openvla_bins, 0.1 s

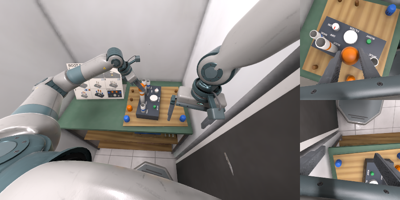R 150 88 417, 0 63 78, -97 -20 16, 128. L -55 -85 669, 40 42 82, 43 70 -57, 43. Camera 707, 0 -63 -78

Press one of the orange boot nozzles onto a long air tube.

128 128 128 128 128 128 255 128 129 129 128 128 128 64
